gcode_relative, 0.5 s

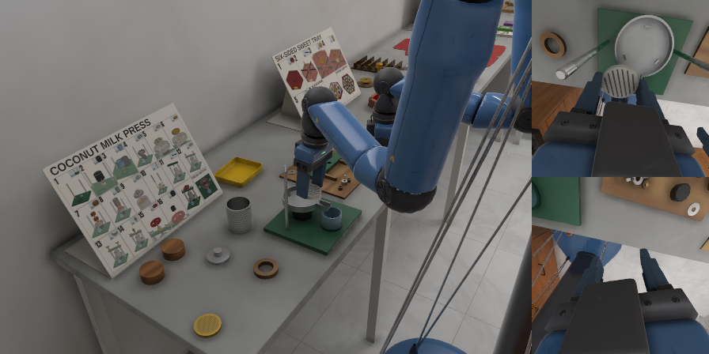R 330 -200 127, 0 0 -100, 40 -91 0, 61. L 417 29 142, 8 6 -100, -5 -100 -6, 56. Base. Camera -89 854 788, 52 -67 -54, -81 -59 -6

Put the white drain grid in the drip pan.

T2 G91 G1 X41.3 Y-26.6 Z-23.9 A-2.8 B4.4 C3.6 S45.3
